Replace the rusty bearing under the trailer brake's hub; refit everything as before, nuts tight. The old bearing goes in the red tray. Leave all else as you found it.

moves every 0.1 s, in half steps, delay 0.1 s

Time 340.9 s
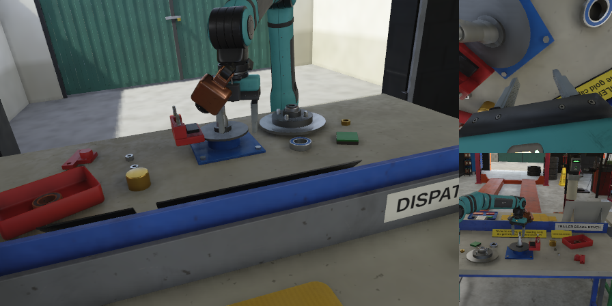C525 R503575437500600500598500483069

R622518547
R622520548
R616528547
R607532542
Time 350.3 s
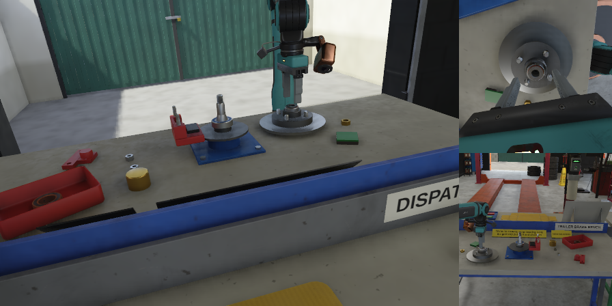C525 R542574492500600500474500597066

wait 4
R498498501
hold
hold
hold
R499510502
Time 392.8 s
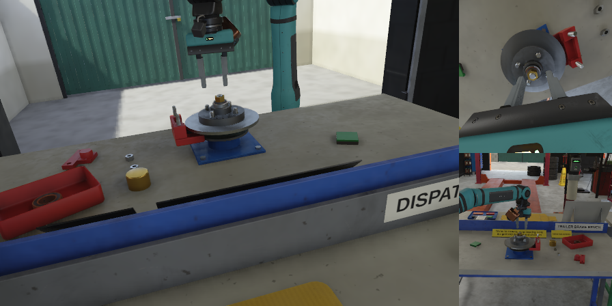C525 R486551459500600500400500495043

R408520409500444500500
R408532409500444500505
R409540412499444502500
R412546413497446501503
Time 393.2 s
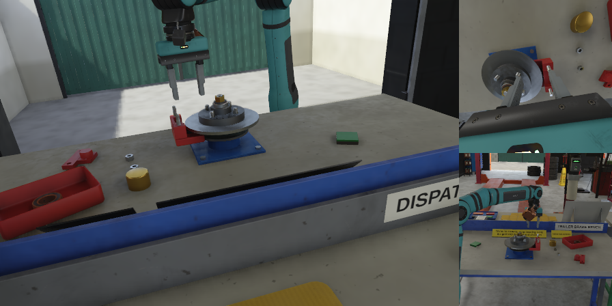C525 R470554443501600501407501462052

R413552416499446502500
R414558417499448502504
R417566420499450502500
R423572423499454502503
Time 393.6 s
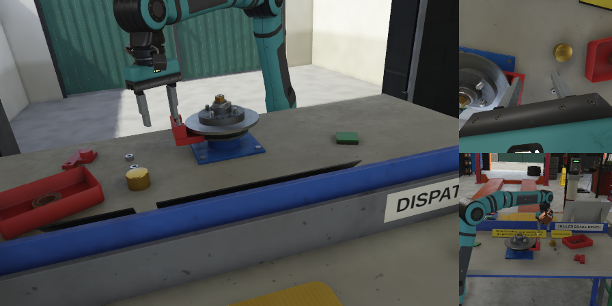C525 R455564428500600501424501435059

R430576432499458501500
R444574446499466501500
R462564466498476501500
R481544484
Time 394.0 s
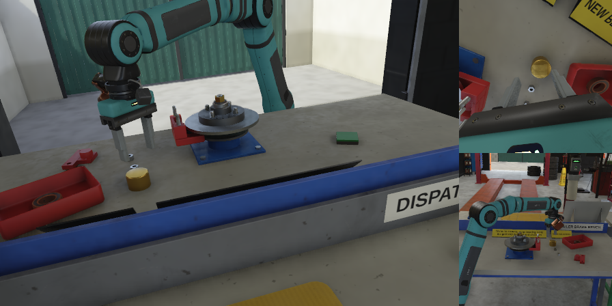C525 R443577416500600500443501418062

hold
hold
hold
hold
hold
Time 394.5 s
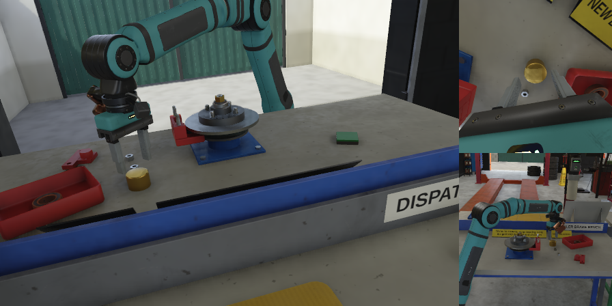C525 R442582415500600500445500416062

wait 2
R501510502
R501526502
R501544502
R499554503
R501548504
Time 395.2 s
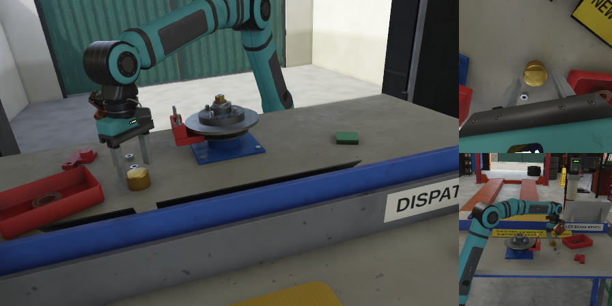C525 R442586414500600500445500416062

R499536503
R502520503
R501506502500498500460
R501500502500498500460
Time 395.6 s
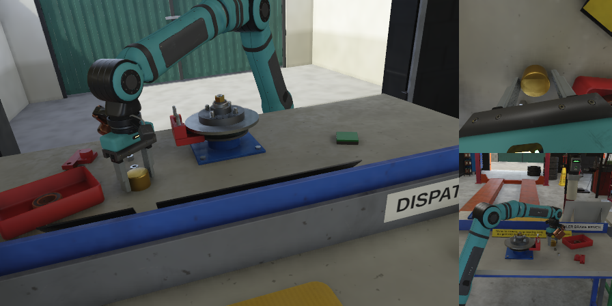C525 R442593415500600500445500416062

R501496502500500500460
R501496502500500500490
R501494502500500500490
R499478503500500500490
R501456504
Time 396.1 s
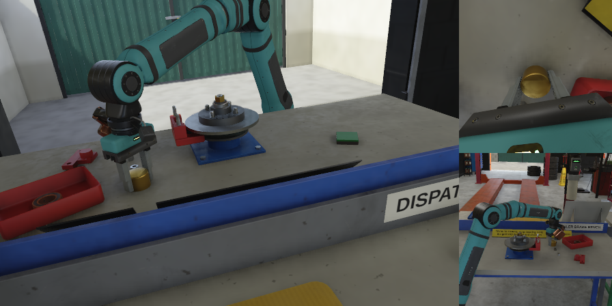C525 R442594414500600500446500416050

R507422510500496500500
R516398518500492500500
R531384533499484498500
R545384545499476498500
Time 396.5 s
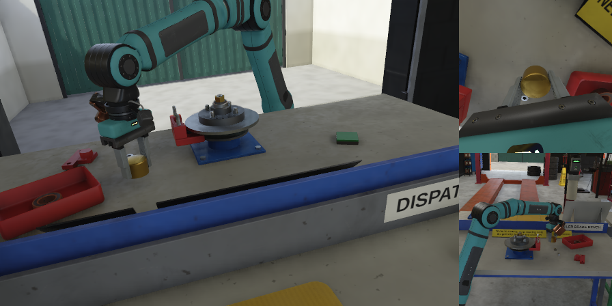C525 R442583416500600500447500415050

R560394562500466500500
R573406572500460500500
R580420582500456500500
R586434586500452500500
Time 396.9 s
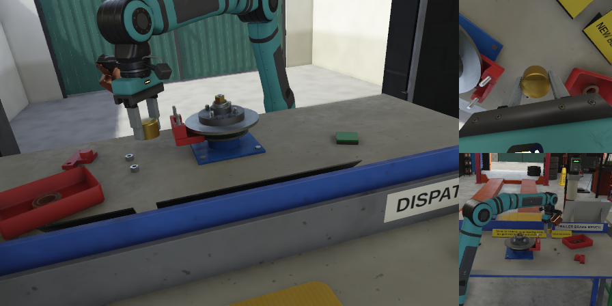C525 R452565425500600500463500407050

R590446591500450500500
R593454595500448500500
R595464596500448500500
R594472597500446500500
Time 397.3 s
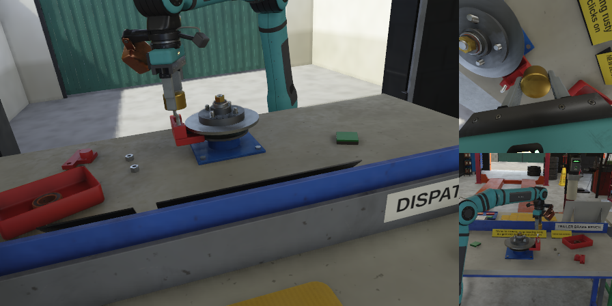C525 R467555440500600500492500400050

R594484596500448500500
R589492591500450498500
R571504574500462498500
R552512551500472498500
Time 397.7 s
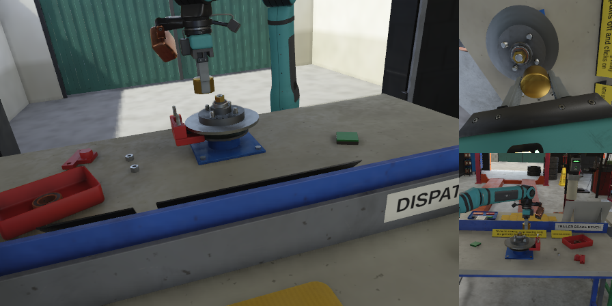C525 R483552456500600500524500403050

R527512527
R512506513500494500500
hold
hold
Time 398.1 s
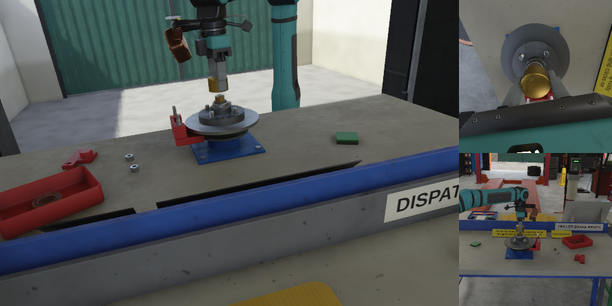C525 R490554462500600500535500407050

R499496502
hold
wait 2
R503510503
R503524503
